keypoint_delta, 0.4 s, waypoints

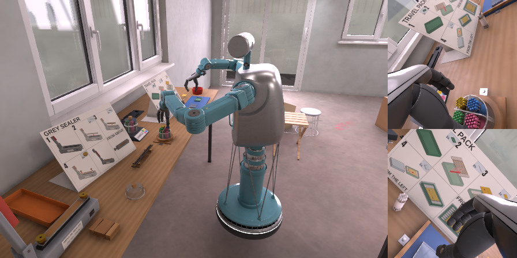R -21 578 1887, 0 100 0, -98 0 18, 40, tips 15 19 124, 21 74 125, 5 74 125. L -180 631 1399, -1 100 0, 50 0 -87, 80, tips 15 1 124, 21 -94 126, 4 -94 126. Base. Camera 741, 0 43 90, 100 1 0

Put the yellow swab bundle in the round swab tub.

R500500500504500499495500501t500500500i500500500m500500500 L499536500499500504503500496t500500500i500500500m500500500
